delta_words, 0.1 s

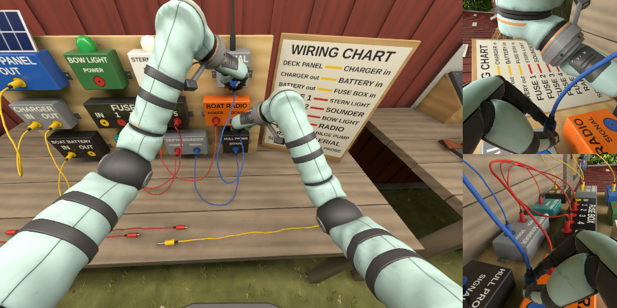R 28 336 467, -3 76 65, -100 -1 -4, 2, tips 12 29 104, 13 50 106, 6 38 53. L 9 192 465, -2 78 63, -100 0 -3, 3, tips 13 -28 104, 13 -49 106, 6 -38 53. Base. Head 0 36. Camera 561, 0 70 72, 100 0 0

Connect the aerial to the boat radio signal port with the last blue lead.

R left 1 away 18 tipaway 0 close 2t501509498i501491497m500500500 L left 1 away 18 tipaway 0 close 3t501493498i501508498m500500500 B500500500 E499499
